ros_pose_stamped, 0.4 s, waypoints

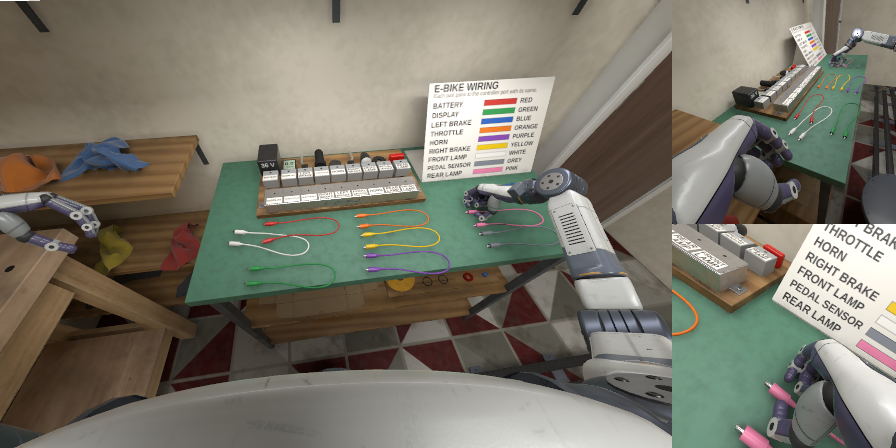R 572 -456 -2, -6 24 -97, 97 23 0, 13, tips 17 27 107, 18 66 108, 6 43 75, -10 40 67, -22 39 59. L 390 479 183, -25 -49 -84, -75 64 -15, 24, tips 15 -28 124, 21 -66 125, 4 -66 125, -12 -67 122, -27 -69 109. Base. Camera 125 -4 540, 61 -3 -79, -5 -100 0
right_pose: {position: {x: 0.5717, y: -0.4564, z: -0.0016}, orientation: {x: -0.614, y: -0.780, z: -0.074, w: 0.097}}
right_gripper: {position: 0.0127}
right_thumb: {thumb_x: 0.0172, thumb_y: 0.0272, thumb_z: 0.1066}
right_index: {index_x: 0.0177, index_y: 0.0665, index_z: 0.1081}
right_middle: {middle_x: 0.0061, middle_y: 0.0434, middle_z: 0.0746}
right_ring: {ring_x: -0.0099, ring_y: 0.0401, ring_z: 0.0665}
right_little: {little_x: -0.0217, little_y: 0.0392, little_z: 0.0593}
left_pose: {position: {x: 0.3903, y: 0.4786, z: 0.1830}, orientation: {x: 0.381, y: -0.879, z: 0.182, w: 0.220}}
left_gripper: {position: 0.0238}
left_thumb: {thumb_x: 0.0151, thumb_y: -0.0275, thumb_z: 0.1244}
left_index: {index_x: 0.0210, index_y: -0.0662, index_z: 0.1254}
left_middle: {middle_x: 0.0041, middle_y: -0.0665, middle_z: 0.1250}
left_ring: {ring_x: -0.0124, ring_y: -0.0672, ring_z: 0.1217}
left_little: {little_x: -0.0274, little_y: -0.0688, little_z: 0.1093}
base: {forward: 0.0000, left: 0.0000, turn_left: 0.000}

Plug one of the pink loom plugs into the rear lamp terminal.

right_pose: {position: {x: 0.5717, y: -0.4564, z: -0.0062}, orientation: {x: -0.614, y: -0.780, z: -0.074, w: 0.097}}
right_gripper: {position: 0.0128}
right_thumb: {thumb_x: 0.0173, thumb_y: 0.0278, thumb_z: 0.1069}
right_index: {index_x: 0.0177, index_y: 0.0666, index_z: 0.1081}
right_middle: {middle_x: 0.0060, middle_y: 0.0436, middle_z: 0.0741}
right_ring: {ring_x: -0.0098, ring_y: 0.0402, ring_z: 0.0660}
right_little: {little_x: -0.0207, little_y: 0.0392, little_z: 0.0599}
left_pose: {position: {x: 0.3904, y: 0.4786, z: 0.1829}, orientation: {x: 0.385, y: -0.879, z: 0.180, w: 0.218}}
left_gripper: {position: 0.0234}
left_thumb: {thumb_x: 0.0152, thumb_y: -0.0275, thumb_z: 0.1244}
left_index: {index_x: 0.0210, index_y: -0.0664, index_z: 0.1247}
left_middle: {middle_x: 0.0041, middle_y: -0.0658, middle_z: 0.1255}
left_ring: {ring_x: -0.0124, ring_y: -0.0668, ring_z: 0.1217}
left_little: {little_x: -0.0275, little_y: -0.0690, little_z: 0.1094}
base: {forward: 0.0000, left: 0.0005, turn_left: 0.000}
